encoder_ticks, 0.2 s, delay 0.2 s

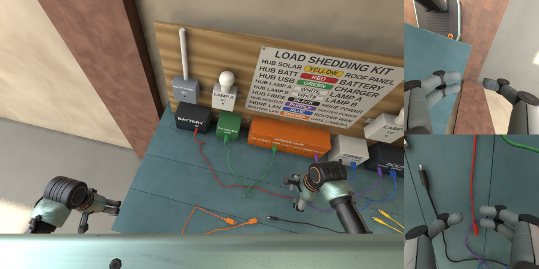R joints -18 25 104 24 -85 18, 319 -351 44, 0 0 -100, 98 -20 0, 26, tips 0 -22 129, 12 21 130, -12 21 131. L joints -32 32 119 27 -84 -74, 257 342 78, 0 0 -100, -1 100 0, 36, tips 0 27 130, 12 -26 130, -12 -26 131. Torso joints 910. Base. Head 0 58. Camera 120 0 817, 52 0 -85, 0 -100 0
1841,2331,3236,2318,1082,2250,26,0,-22,129,12,21,130,-12,21,131,1688,2417,3404,2358,1093,1202,36,0,27,130,12,-26,130,-12,-26,131,910,0,0,2048,2049,2713

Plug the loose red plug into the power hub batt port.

1857,2300,3170,2292,1124,2219,17,0,-17,128,12,17,130,-12,16,130,1688,2417,3404,2358,1093,1202,36,0,27,130,12,-26,130,-12,-27,131,910,0,0,2048,2047,2712
